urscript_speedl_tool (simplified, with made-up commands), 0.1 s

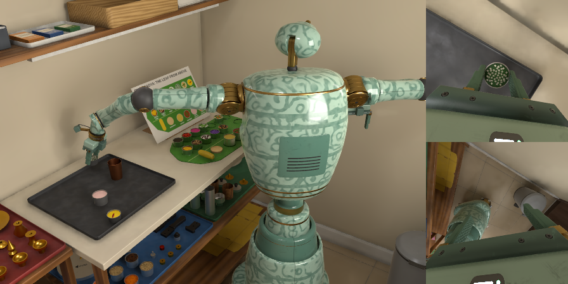R 647 902 1790, 0 100 0, 100 0 8, 110. L -558 925 1586, -33 94 10, 32 1 95, 49. Base. Camera 994, -1 47 88, 100 3 0

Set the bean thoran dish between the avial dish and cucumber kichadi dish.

right: speedl(in_tool([0.000, 0.000, 0.000, 0.00, 0.00, 0.00]), a=5)
right: rq_move(0)
left: speedl(in_tool([-0.012, 0.103, -0.121, -0.07, 0.01, 0.23]), a=5)
left: rq_move(164)
set_base([0.000, 0.000, 0.00])
